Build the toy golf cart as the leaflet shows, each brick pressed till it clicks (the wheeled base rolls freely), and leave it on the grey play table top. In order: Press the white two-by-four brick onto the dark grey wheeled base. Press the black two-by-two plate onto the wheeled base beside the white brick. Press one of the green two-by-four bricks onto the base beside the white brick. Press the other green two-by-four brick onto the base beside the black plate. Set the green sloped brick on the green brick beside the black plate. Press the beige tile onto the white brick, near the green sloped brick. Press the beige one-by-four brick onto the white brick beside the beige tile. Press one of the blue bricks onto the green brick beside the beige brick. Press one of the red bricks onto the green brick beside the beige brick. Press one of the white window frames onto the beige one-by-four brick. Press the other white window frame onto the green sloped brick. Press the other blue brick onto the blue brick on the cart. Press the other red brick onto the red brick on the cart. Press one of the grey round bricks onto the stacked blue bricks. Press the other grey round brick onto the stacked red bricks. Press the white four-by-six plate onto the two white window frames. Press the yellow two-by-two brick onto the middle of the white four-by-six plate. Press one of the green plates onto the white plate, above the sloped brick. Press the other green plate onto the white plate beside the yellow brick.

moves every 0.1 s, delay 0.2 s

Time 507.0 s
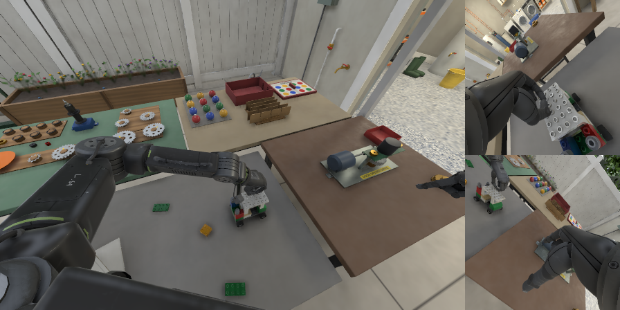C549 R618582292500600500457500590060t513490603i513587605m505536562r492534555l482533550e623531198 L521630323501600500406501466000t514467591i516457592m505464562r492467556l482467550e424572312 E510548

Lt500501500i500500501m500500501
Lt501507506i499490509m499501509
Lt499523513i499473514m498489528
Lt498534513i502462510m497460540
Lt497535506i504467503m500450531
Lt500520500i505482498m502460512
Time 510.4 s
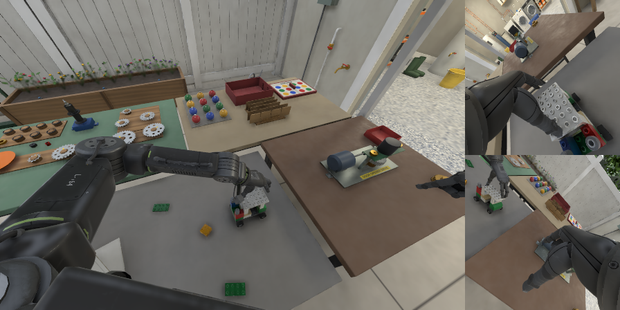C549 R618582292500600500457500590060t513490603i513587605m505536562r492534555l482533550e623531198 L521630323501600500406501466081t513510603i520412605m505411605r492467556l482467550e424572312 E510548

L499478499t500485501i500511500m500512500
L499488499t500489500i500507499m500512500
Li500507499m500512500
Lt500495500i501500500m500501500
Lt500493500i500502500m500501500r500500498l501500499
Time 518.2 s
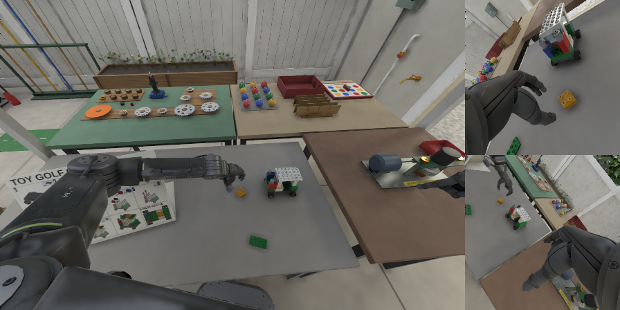C549 R618582292500600500457500590060t513490603i513587605m505536562r492534555l482533550e623531198 L503647344500600500428500431045t513489605i520432605m505432605r492466556l482467550e418581306 E510548

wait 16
L505508494500501500500
L511516489500502499500e511510500
L515522487e514513500
L513522489
L509520492500501500500
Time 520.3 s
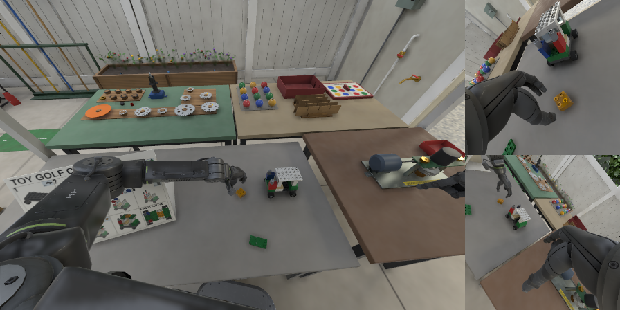C549 R618582292500600500457500590060t513490603i513587605m505536562r492534555l482533550e623531198 L507652342500600500427500432045t513489605i520432605m505432605r492466556l482467550e421584306 E510548

L504519496
L501516497
L499514499
L499509499
hold
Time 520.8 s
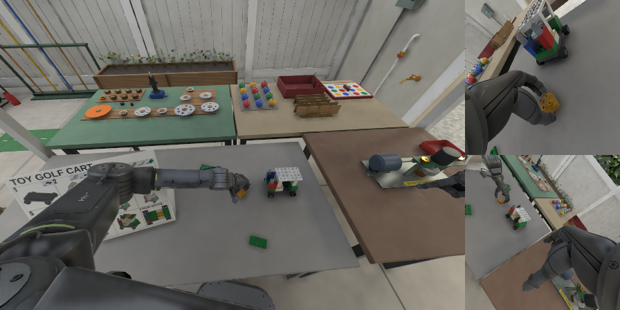C549 R618582292500600500457500590060t513490603i513587605m505536562r492534555l482533550e623531198 L509659340500600500426500432045t513489605i520432605m505432605r492466556l482467550e424588305 E510548

hold
Lt500497500i500503500m500503500
Lt500495500i500505500m500505500
Li500505500m500505500
Lt500496500i500505500m500505500
Lt500496500i500505500m500505500
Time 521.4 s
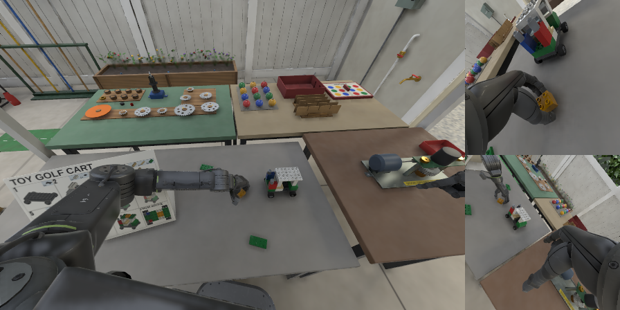C549 R618582292500600500457500590060t513490603i513587605m505536562r492534555l482533550e623531198 L509660340500600500426500432036t513485605i520437605m505436605r492466556l482467550e424589304 E510548

Lt500495500i500505500m500505500
Lt500495500i500505500m500505500
Lt500496499i500502499m500502499
Lt501487497i499506499m500505498r500500498l500500498
Lt502478493i499509497m500509496
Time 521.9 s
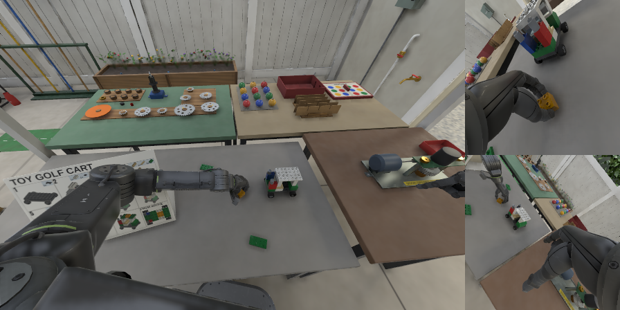C549 R618582292500600500457500590060t513490603i513587605m505536562r492534555l482533550e623531198 L509660340500600500426500432029t513483605i520442606m505441606r492466556l482467550e424589304 E510548

Lt502476492i499511497m500511496r500500497l501500498
Lt502476492i499513496m499512495l501500498
Lm499512496r500500498
Lr500500498l500500498
Lr500500498l500500498
hold
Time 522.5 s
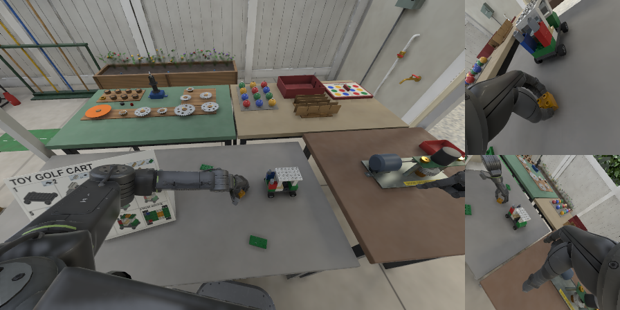C549 R618582292500600500457500590060t513490603i513587605m505536562r492534555l482533550e623531198 L509660340500600500426500432026t513480604i520442605m505441605r492466552l483467547e424589304 E510548

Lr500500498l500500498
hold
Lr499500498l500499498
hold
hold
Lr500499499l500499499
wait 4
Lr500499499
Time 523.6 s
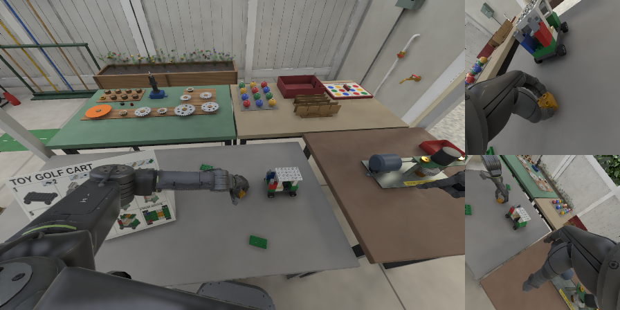C549 R618582292500600500457500590060t513490603i513587605m505536562r492534555l482533550e623531198 L509660340500600500426500432026t513480604i521442605m505441605r492465547l482465543e424589304 E510548

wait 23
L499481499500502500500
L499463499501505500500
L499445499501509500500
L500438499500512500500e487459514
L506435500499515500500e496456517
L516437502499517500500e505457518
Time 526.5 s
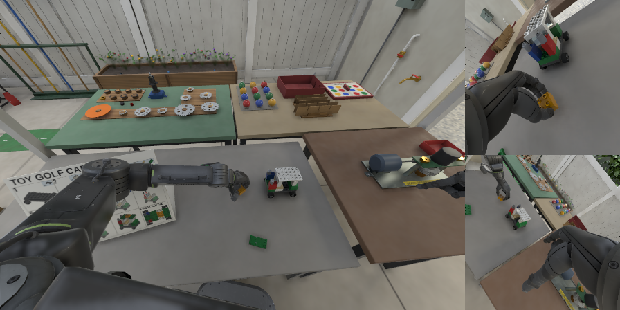C549 R618582292500600500457500590060t513490603i513587605m505536562r492534555l482533550e623531198 L509648340500600501422501437026t513480604i521442605m505442605r492465547l482465543e420580307 E510548

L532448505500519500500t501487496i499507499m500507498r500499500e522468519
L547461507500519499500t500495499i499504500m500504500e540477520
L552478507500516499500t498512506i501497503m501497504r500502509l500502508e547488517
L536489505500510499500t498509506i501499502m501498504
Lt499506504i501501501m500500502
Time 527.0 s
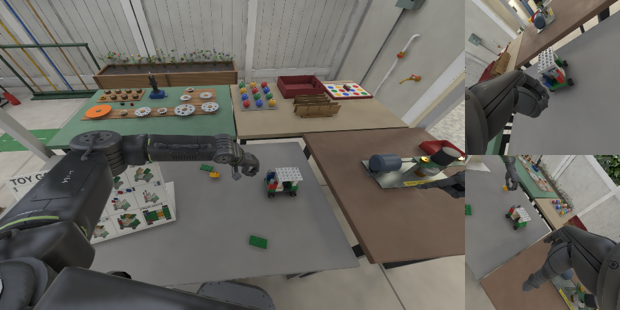C549 R618582292500600500457500590060t513490603i513587605m505536562r492534555l482533550e623531198 L521626342500600500408500460000t514460599i519453604m505454602r492464547l482465543e431567316 E510548

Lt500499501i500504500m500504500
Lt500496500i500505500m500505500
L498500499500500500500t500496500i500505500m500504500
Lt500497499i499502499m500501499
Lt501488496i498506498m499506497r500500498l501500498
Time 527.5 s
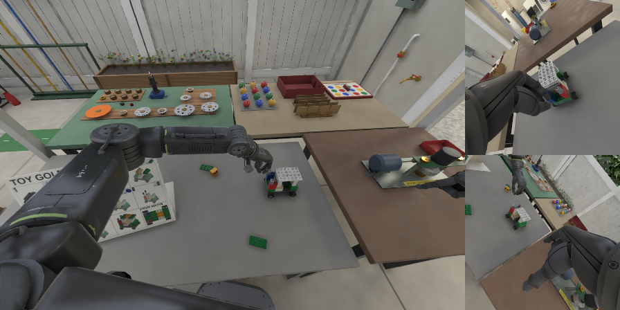C549 R618582292500600500457500590060t513490603i513587605m505536562r492534555l482533550e623531198 L528624343501600500406501465000t512465604i520456605m505456605r492466556l482467550e435567317 E510548

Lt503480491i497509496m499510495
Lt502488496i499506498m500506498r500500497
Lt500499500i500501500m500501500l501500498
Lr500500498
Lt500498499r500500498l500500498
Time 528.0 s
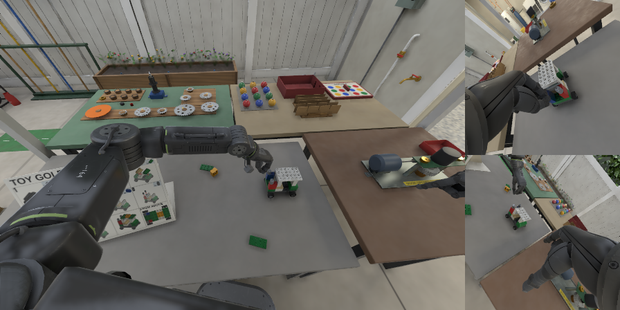C549 R618582292500600500457500590060t513490603i513587605m505536562r492534555l482533550e623531198 L528624343500600500406500466000t513463604i520457605m505458605r492466553l483467548e435567317 E510548

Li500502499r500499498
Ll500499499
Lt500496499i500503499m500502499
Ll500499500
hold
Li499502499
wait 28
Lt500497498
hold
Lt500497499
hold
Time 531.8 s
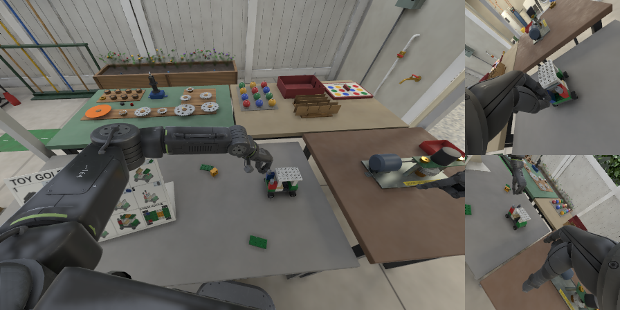C549 R618582292500600500457500590060t513490603i513587605m505536562r492534555l482533550e623531198 L528624343500600500406500465000t513464604i520457605m505458605r492465550l482466546e434567317 E510548

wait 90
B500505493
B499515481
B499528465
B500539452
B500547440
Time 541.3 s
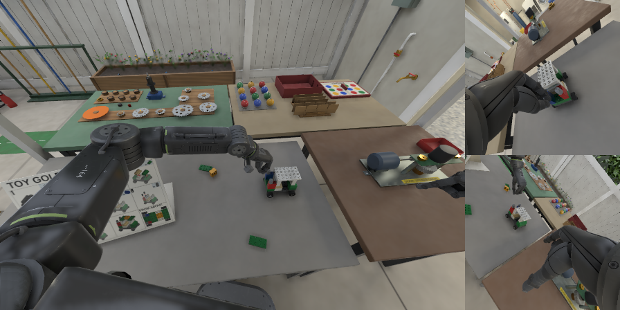C549 R617583292500600500457500590060t513490603i513587605m505536562r492534555l482533550e619531196 L527624343500600500406500465000t513464604i520457605m505458605r492465550l482466546e432567318 E510548

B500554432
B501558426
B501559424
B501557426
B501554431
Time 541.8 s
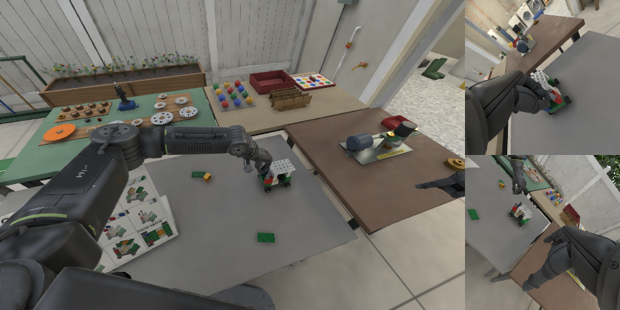C549 R617582292500600500457500590060t513490603i513587605m505536562r492534555l482533550e619531196 L528624343501600500406501465000t513464604i520457605m505458605r492465550l482466546e434567319 E510548

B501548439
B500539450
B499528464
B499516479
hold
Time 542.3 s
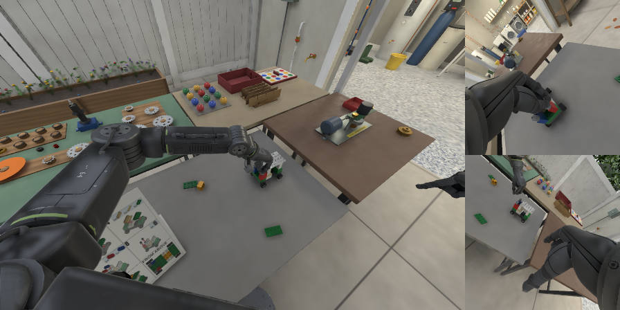C549 R618582292501600500457500590060t513490603i513587605m505536562r492534555l482533550e624531198 L528624343501600500406501466000t513464604i520457605m505458605r492465550l482466546e436567317 E510548

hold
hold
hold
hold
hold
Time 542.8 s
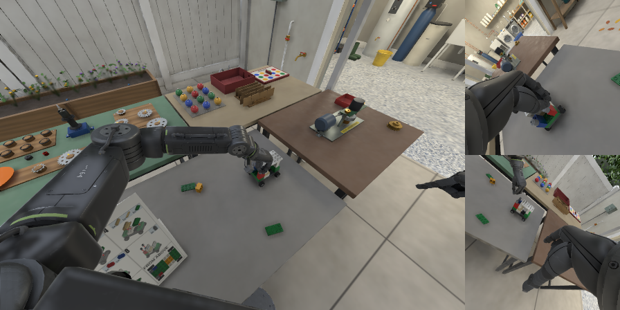C549 R618583292500600500457500590060t513490603i513587605m505536562r492534555l482533550e622531198 L528624343500600500406500465000t513464604i520457605m505458605r492465550l482466546e434567317 E510548

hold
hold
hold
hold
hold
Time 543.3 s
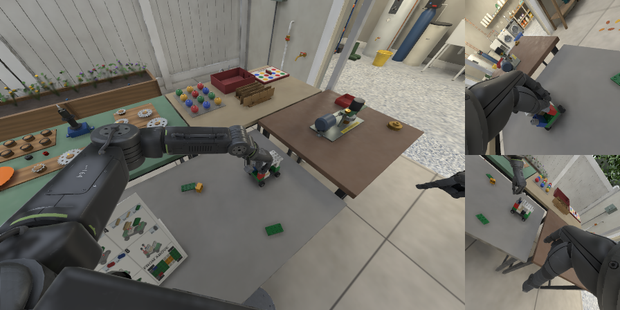C549 R618582292500600500457500590060t513490603i513587605m505536562r492534555l482533550e623531198 L528624343500600500406500465000t513464604i520457605m505458605r492465550l482466546e434567317 E510548

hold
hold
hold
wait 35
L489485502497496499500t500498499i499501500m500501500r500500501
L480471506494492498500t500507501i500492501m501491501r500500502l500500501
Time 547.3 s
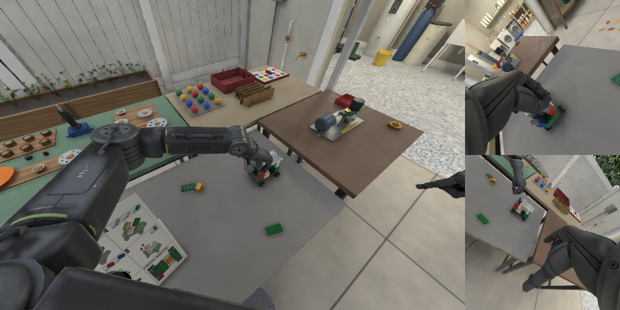C549 R618582292500600500457500590060t513490603i513587605m505536562r492534555l482533550e623531198 L528624343500600500406500465000t513464604i520457605m505458605r492465550l482466546e434567317 E510548

L471458509492489496500t500520501i501483501m500484501r500500503l500501502
L468454509491488495500t500525501i501476500m500476500l500501503
L467452510491488495500i500482499
L467451510490488495500t500510499m500489499r500500502
L467451510491488495500l500500501e473480491
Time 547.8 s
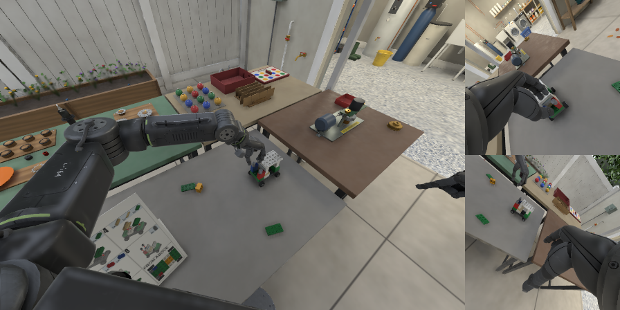C549 R618582292500600500457500590060t513490603i513587605m505536562r492534555l482533550e623531198 L516606347508599489413501450042t513488605i520433605m505434605r492465554l482467549e424560315 E510548

L467451510491487495500e474480490
L466452510491487494500r500501501e475481489
L466452510491487493500e476484488
L466452510492487493500e477485488
L466452510492487493500e479486487
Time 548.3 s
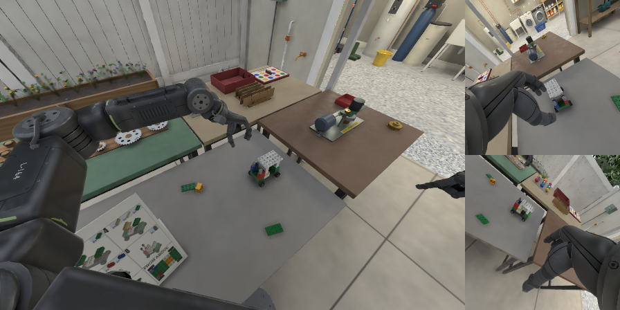C549 R618582292500600500457500590060t513490603i513587605m505536562r492534555l482533550e623531198 L504587351518596479423501436046t513490604i520432605m505431605r492466556l482467550e412552310 E510548

L469453509492488493500e482487488
L472456507492488493500e485486489
L477460505493487492500
L482464502494487492500
L487469500494487492500
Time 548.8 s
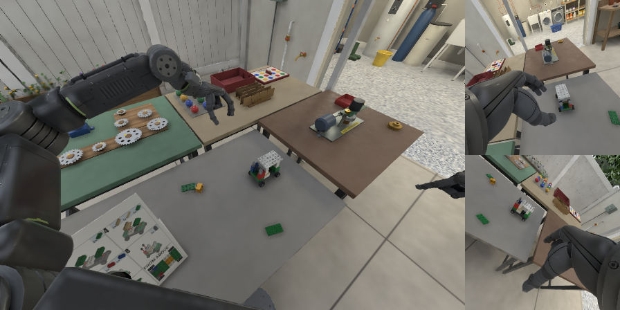C549 R618582292500600500457500590060t513490603i513587605m505536562r492534555l482533550e623531198 L492567354533590473437500422046t513490604i520432605m505431605r492467556l482467550e404546304 E510548

L493474497494488492500
L499478495494488491500
L505482492495487490500
L511487490495487490500
L517492487496487490500
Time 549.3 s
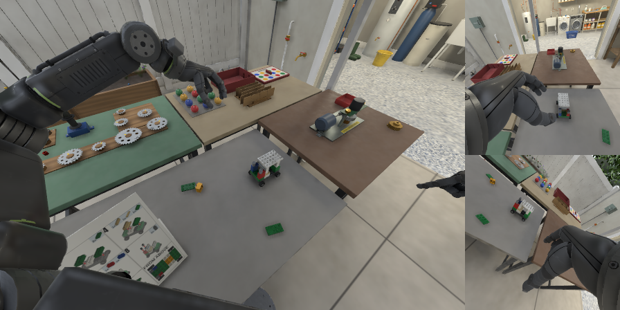C549 R618582292500600500457500590060t513490603i513587605m505536562r492534555l482533550e623531198 L490555354550583474453500412046t513490604i520432605m505431605r492467556l482467550e400543301 E510548

L523497484496488490500
L529501482496488490500
L537506479497490492500
L542510477498493494500
L532509482499496496500
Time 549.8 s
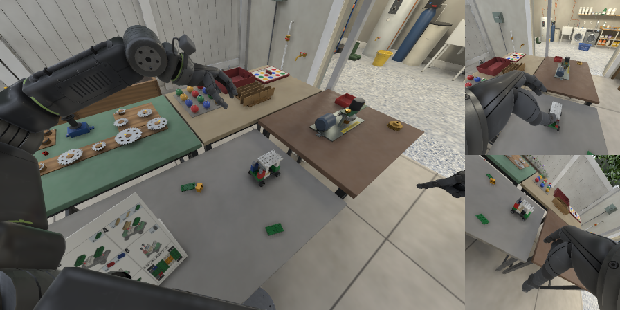C549 R618582292500600500457500590060t513490603i513587605m505536562r492534555l482533550e623531198 L503554347566573480472500404046t513490604i520432605m505431605r492467556l482467550e400543301 E510548

L517504489
Le503498502
hold
L498499499500500500500
hold
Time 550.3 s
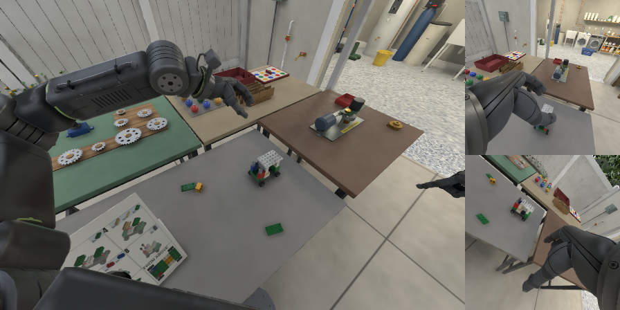C549 R618582292500600500457500590060t513490603i513587605m505536562r492534555l482533550e623531198 L510557343568571482474500403046t513490604i520432605m505431605r492467556l482467550e404544304 E510548

hold
hold
L517509490
L534519480
L543533474
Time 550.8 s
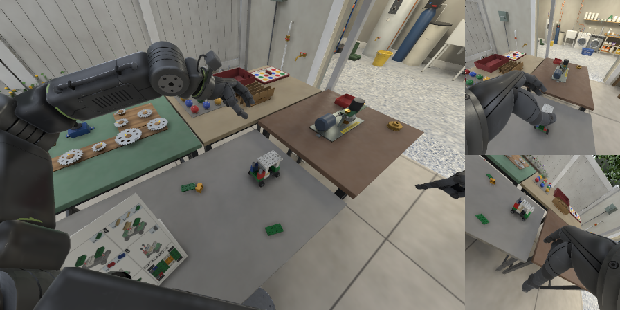C549 R618583292500600500457500590060t513490603i513587605m505536562r492534555l482533550e623531198 L511557343568571482474500403046t513490604i520432605m505431605r492467556l482467550e404544305 E510548

L538542475e527517517
Re500500501 L519552480e512524508
L499557487e497528498
L478558495
L466556501
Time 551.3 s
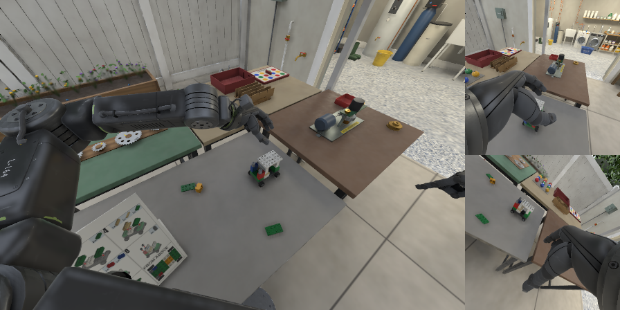C549 R618582292500600500457500590060t513490603i513587605m505536562r492534555l482533550e623531198 L523579334568571482474500403046t513490604i520432605m505431605r492467556l482467550e412551310 E510548

L459552505
L456549507
L454548509
L453548509
L453548509e477505476
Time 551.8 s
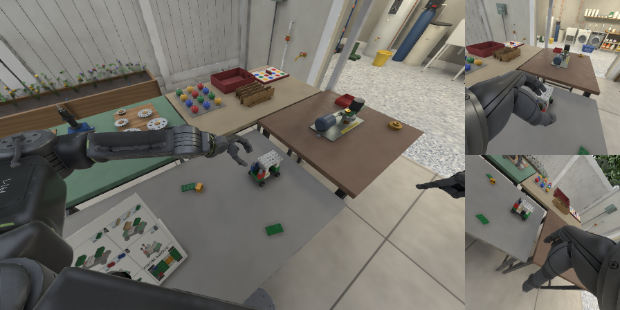C549 R618582292500600500457500590060t513490603i513587605m505536562r492534555l482533550e623531198 L506601336568571481474500403046t513490604i520432605m505431605r492467556l482467550e399562300 E510548

L453547509e481502479
L454547509e485500483
L454547509
L454548509
L454548510
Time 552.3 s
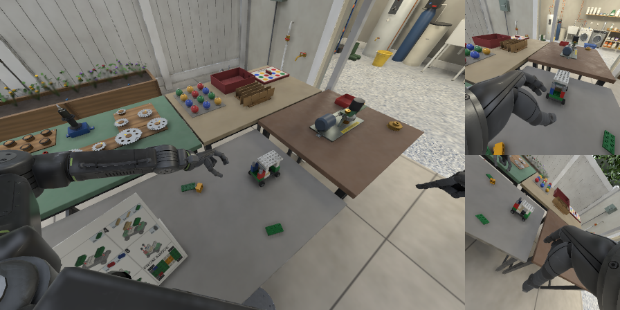C549 R618582292500600500457500590060t513490603i513587605m505536562r492534555l482533550e623531198 L488620340568570481474500404046t513490604i520432605m505431605r492467556l482467550e391563290 E510548

L454547510
L454546510
L456543509
L460540507e508508507
L467533505e504515501
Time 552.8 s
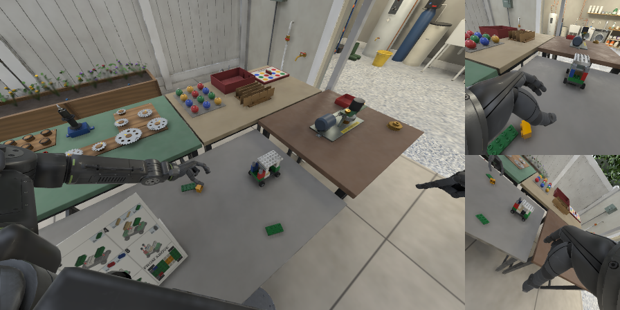C549 R618582292500600500457500590060t513490603i513587605m505536562r492534555l482533550e623531198 L468640345569570482474500403046t513490604i520432605m505431605r492467556l482467550e393559294 E510548

L475526503e502516498
L484515502
L493507501
hold
hold
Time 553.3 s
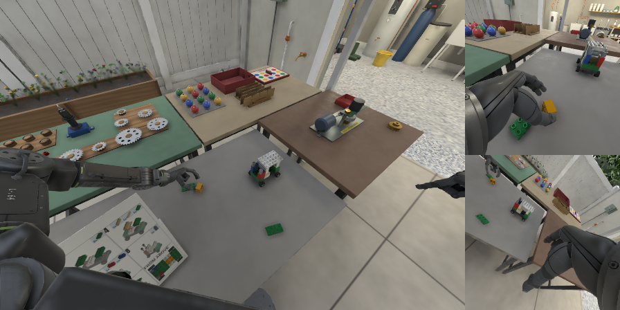C549 R618582292500600500457500590060t513490603i513587605m505536562r492534555l482533550e623531198 L458651346568571481474500403046t513490604i520432605m505431605r492467556l482467550e394564294 E510548

hold
hold
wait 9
L506506498500502500500
L511512497500504500500e508512505
L512516497
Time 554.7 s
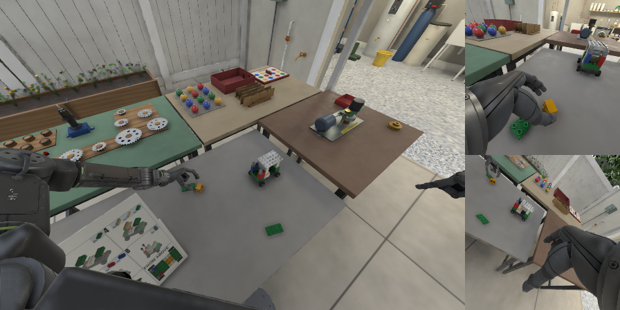C549 R618582292500600500457500590060t513490603i513587605m505536562r492534555l482533550e623531198 L458651346568571481474500404046t513490604i520432605m505431605r492467556l482467550e395565294 E510548

L508516498
L504515499
L501514499
hold
L499504499
